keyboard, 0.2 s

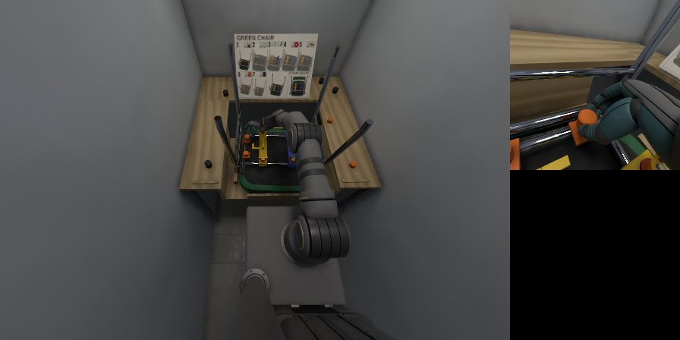R -40 723 593, -42 86 -29, -63 -5 78, 20, tips 13 22 105, 20 55 106, 5 53 105. Base. Head 0 62. Camera 834, 0 88 47, 100 0 0

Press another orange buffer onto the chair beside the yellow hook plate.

> f4 x14
